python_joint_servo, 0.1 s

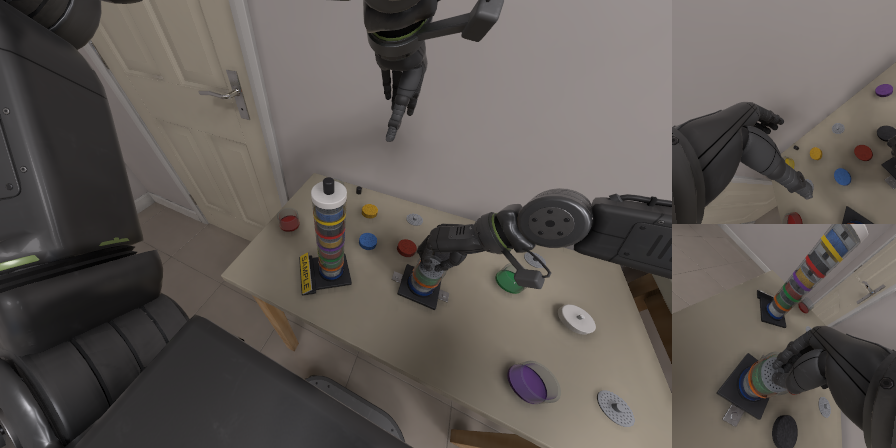R joints 111 40 -116 116 118 -38 -30, 418 -37 96, 0 -1 -100, 0 100 -1, 3, tips 12 31 104, 20 46 105, 4 49 105, -9 36 47, -18 35 43. L joints 147 34 -116 108 102 -71 68, 483 101 332, 0 0 -100, -100 -1 0, 81, tips 13 10 103, 18 -89 104, 3 -90 105, -11 -90 102, -24 -88 86. Torso joints 621. Base. Camera 123 35 489, 59 29 -75, 44 -90 0
right.servo_j([1.935, 0.698, -2.028, 2.025, 2.053, -0.672, -0.526])
right.gripper.move(0.003)
right.move_thumb(0.012, 0.031, 0.104)
right.move_index(0.020, 0.046, 0.105)
right.move_middle(0.004, 0.049, 0.105)
right.move_ring(-0.009, 0.036, 0.047)
right.move_little(-0.018, 0.035, 0.043)
left.servo_j([2.571, 0.593, -2.033, 1.882, 1.781, -1.247, 1.193])
left.gripper.move(0.081)
left.move_thumb(0.013, 0.010, 0.103)
left.move_index(0.018, -0.089, 0.104)
left.move_middle(0.003, -0.090, 0.105)
left.move_ring(-0.011, -0.090, 0.102)
left.move_little(-0.024, -0.088, 0.086)
torso.move(0.621)
base.move(0.000, 0.000, 0.000)

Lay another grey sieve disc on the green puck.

right.servo_j([1.938, 0.698, -2.026, 2.026, 2.054, -0.673, -0.524])
right.gripper.move(0.005)
right.move_thumb(0.012, 0.030, 0.104)
right.move_index(0.020, 0.048, 0.105)
right.move_middle(0.004, 0.050, 0.105)
right.move_ring(-0.009, 0.035, 0.047)
